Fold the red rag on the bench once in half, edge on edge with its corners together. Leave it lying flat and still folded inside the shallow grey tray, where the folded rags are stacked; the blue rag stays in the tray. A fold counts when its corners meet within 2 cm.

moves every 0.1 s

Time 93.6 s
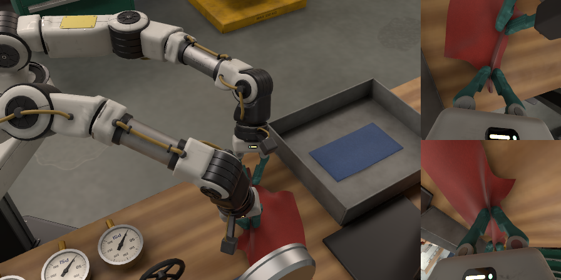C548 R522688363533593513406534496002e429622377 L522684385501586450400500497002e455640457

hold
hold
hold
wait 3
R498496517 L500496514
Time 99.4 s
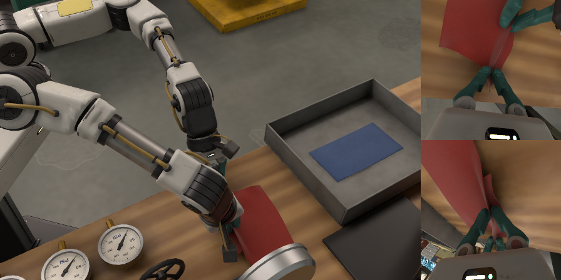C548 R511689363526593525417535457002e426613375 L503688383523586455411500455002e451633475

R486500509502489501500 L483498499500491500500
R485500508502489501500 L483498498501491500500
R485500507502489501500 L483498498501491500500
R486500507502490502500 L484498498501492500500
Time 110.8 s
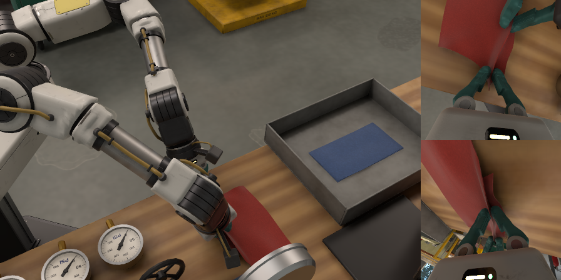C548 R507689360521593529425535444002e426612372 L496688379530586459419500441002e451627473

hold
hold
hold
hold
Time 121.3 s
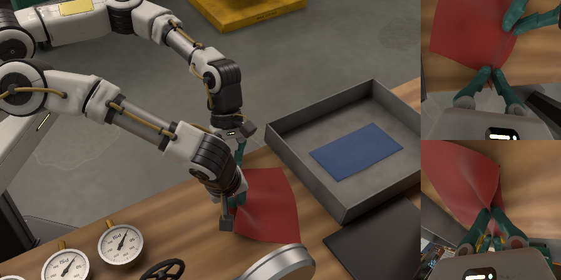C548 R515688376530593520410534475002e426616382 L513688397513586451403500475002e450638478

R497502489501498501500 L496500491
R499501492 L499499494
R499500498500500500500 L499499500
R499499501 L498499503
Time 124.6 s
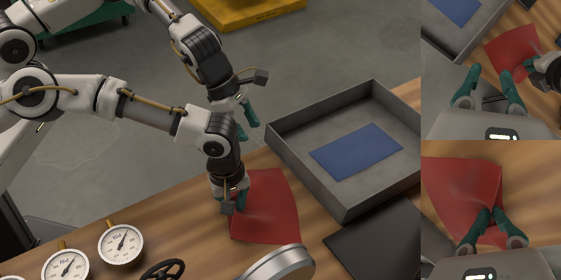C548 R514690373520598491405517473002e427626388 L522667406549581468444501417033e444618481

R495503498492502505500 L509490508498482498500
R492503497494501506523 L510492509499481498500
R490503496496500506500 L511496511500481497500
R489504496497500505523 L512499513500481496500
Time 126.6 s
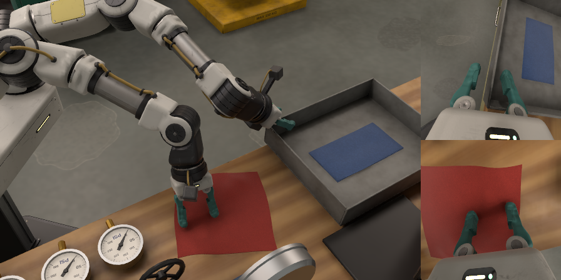C548 R495690366516590459407500464050e414620407 L544680429564567537550500413036e453624459

L499499499
L499499499500500501500
hold
L499499500
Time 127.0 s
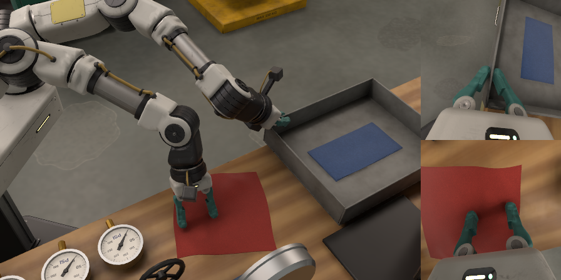C548 R495690366516590459407500464050e414620407 L544680429564567538550501413003e453624459

hold
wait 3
R495503497500498500505
R491503494499495499510
R487503491499492499500
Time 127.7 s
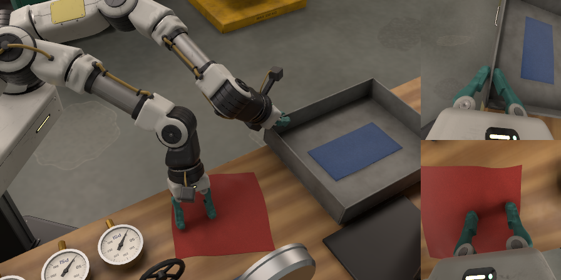C548 R494690365518589458408500461050e412619408 L544680429564567538550501413003e453624459

R484503489499490499500
R483503489499488499500
R483503490499487499500
R483502490498486499500
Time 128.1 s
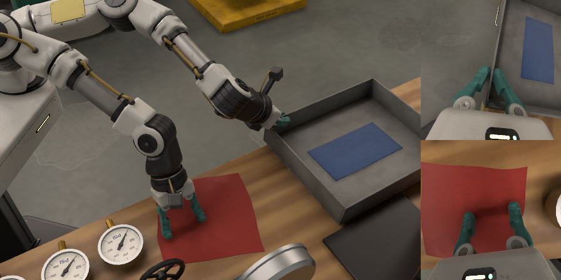C548 R488690361525588460416500446060e408612408 L544680429564567538550501413003e453624459

R483502490498486499500
R486502492499488499500
R488502493499491499500
hold
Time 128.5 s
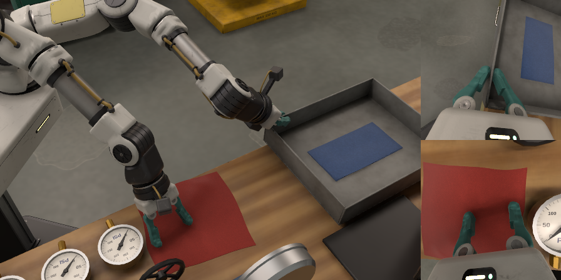C548 R482690358534586463426500433060e404604406 L544680429564567538550501413003e453624459

R496503498500498500500
hold
hold
R498503500502496502500
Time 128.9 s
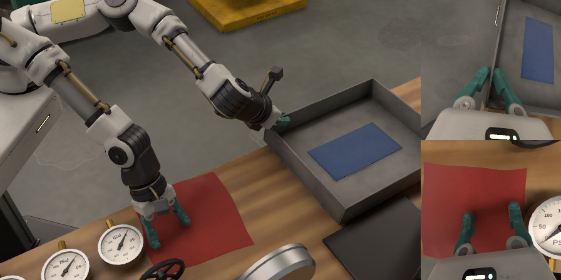C548 R482690358534586463427500432060e404603406 L544680429564567538550501413003e453624459

R498503501504492504500
R499503501505490505500
R499502501504491504500 L497499499
R499498501503494503500 L491499499
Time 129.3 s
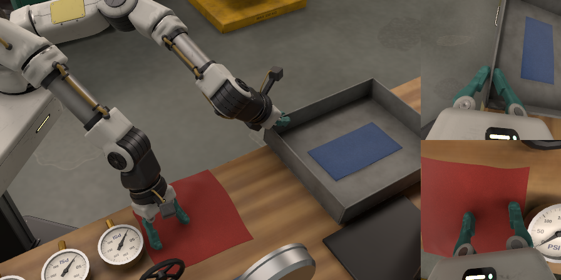C548 R482690358534590471435500424060e405599400 L544680429564567538550501413003e453624459

R499493501502496501497 L483499498
R500489501500493499500 L476499498
R498488501499488498496e495488491 L471498498
R497491500499484498500e496485485 L468498497e495490513
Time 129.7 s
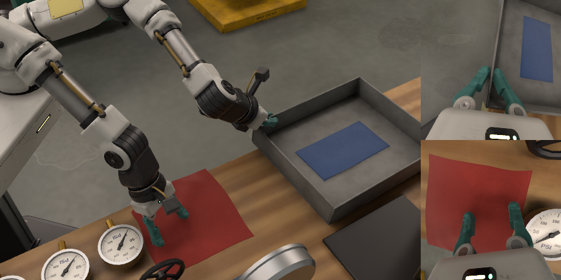C548 R482686359536590475444500417060e403595396 L535680428564567538550500413003e451619463

R497494500500483498500e497484478 L468498495
R497496500500482498500 L468499495
R497496501499482498500 L469499494
R497495501499482497495 L469498494
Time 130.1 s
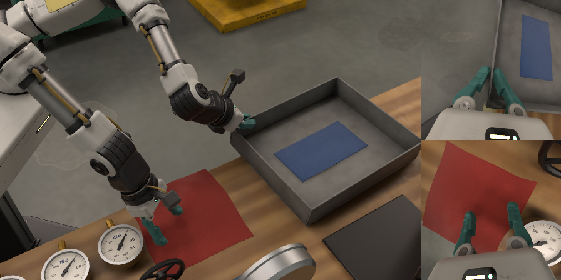C548 R482685359543589483464500407056e402588387 L524680426565567538550500414003e448615467

R497495501500483497494 L468498495
R497495501500483497500 L469499494
R496496501500482498500 L470499494
R494499500500482498500 L474499495
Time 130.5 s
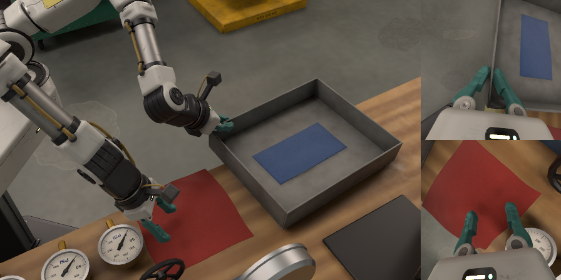C548 R481683360550587496492500400050e400583374 L510680424564567538550500414003e446611469

R494500499501482498500 L479499497500501500514
R494500499501483497500 L488499498
R494500500502483497500 L495498499501500500518
R494501500502482498500
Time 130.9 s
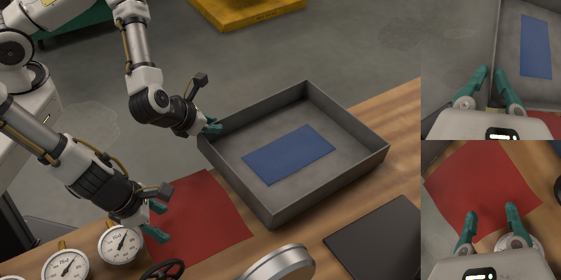C548 R479684359552585509517500401050e398582358 L504680423565566537550500413021e445609469

R494501499501482498500 L499497499500500501500
R494501500501482497500e497505470 L499486499
R493502500502483497500 L499474497499500501506
R494505499502486498500 L500472482496500502500
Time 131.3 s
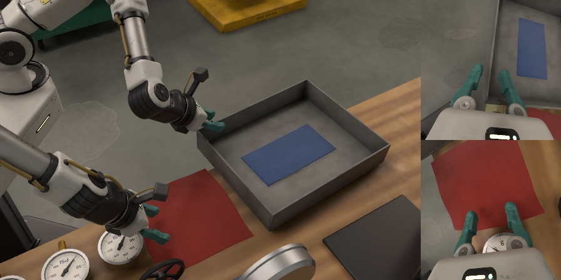C548 R477684359552583521539499408050e397583347 L504676423564567537550500413028e444607470

R495507500501489499500 L502478463493501504508
R498506500 L503490450490501507500
L503500445489501507508
L502504443488501507500
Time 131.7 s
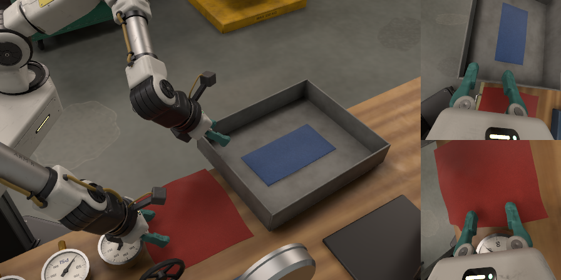C548 R476687359550582528550500413050e398585343 L506670404558576527549493413045e447609461

L502506444489501507505e514523467
L502512452492501508500
L503521463496501509500
L504527476500501509500
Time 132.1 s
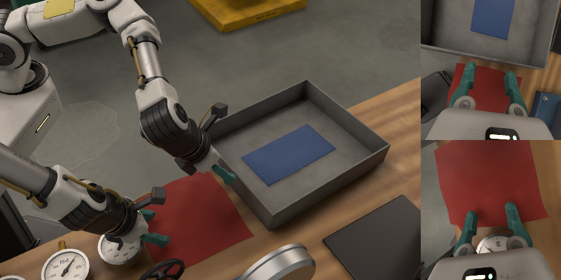C548 R475687359550582528550500413050e398585343 L507675384548586518550490414050e452619447

L503529486503501509500
L502526493504501507500
L501521496503501505500
L500512499
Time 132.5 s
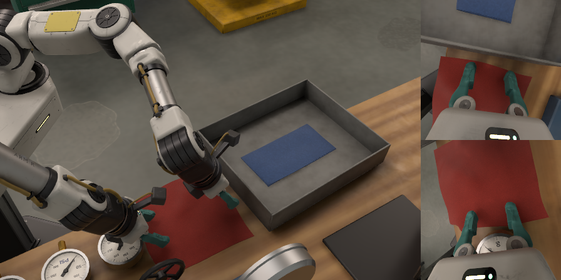C548 R475687359550582528550500413050e398585343 L509686379538590522550500413050e453627437

L500503500501500501500
hold
L499499501
hold
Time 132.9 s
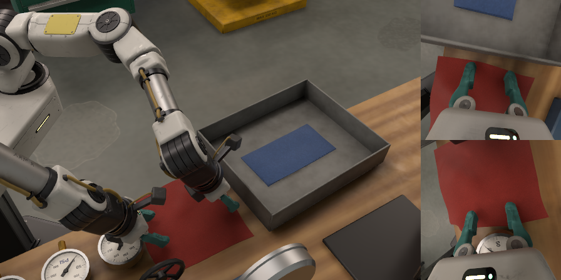C548 R475687359550582528550500413050e398585343 L509687379538590523550501413050e453628436

hold
R499501501 L500502501
R499505503 L501506502500501499500
R500508504500501499500 L501509502
R500509503 L500510502500501499500
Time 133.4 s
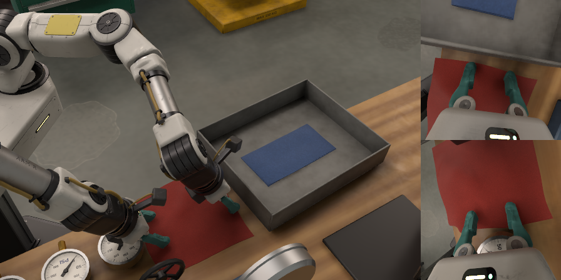C548 R476689360550582528549500413050e399586341 L509689379538590522549501413050e453629437

R499508501 L499508501
L499507501500500501500
R500505500500500501490 L500506501500500501490
R500504500500500500500 L500504501
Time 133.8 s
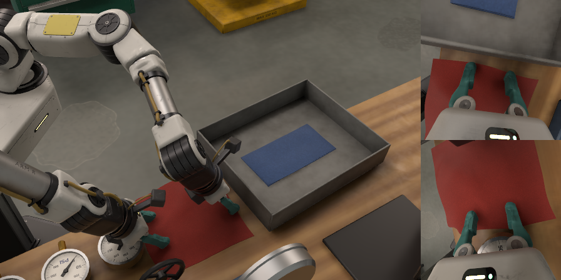C548 R475689360551581529549500413050e399587339 L509690379539589522549500413051e453629437

R500503500500500500490 L500504501500500500490
R500502500499500501500 L500503501500500501500
R500502500499500501490 L500503501500500501490
R500502501500500500490 L500503501500500500490
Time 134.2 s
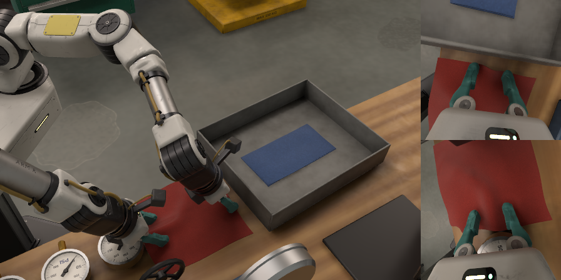C548 R475689360550582528549500413040e399587340 L509690379539590522549500413041e453629437

R500502501500500500490 L500502501500500500490
R499502501499500501490 L500502501500500501490
R499501501499500501490 L500503501500500501490
R499501500500500500490 L500502502500500501490
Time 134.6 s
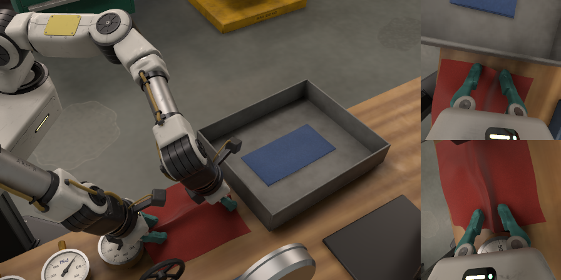C548 R475689360550582528549500413021e399587340 L509690379539590522549500413031e453629437

R500501500500500500490 L500502502500500500490
R500502500500500500490 L500502501500500500490
R500501501500500500494
R499501501500500500495 L499503501
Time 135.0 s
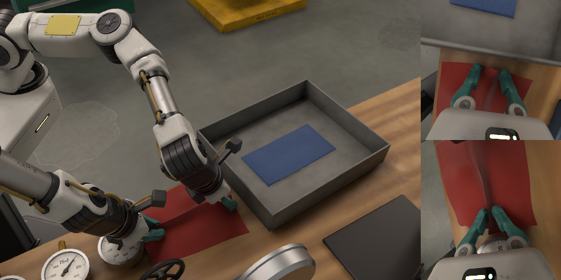C548 R476690360550582528549500413003e399587340 L509690379539590522548500413031e453629437

hold
R499501501 L499502501
R499502501 L500502501500500500490
L500502501500500500490
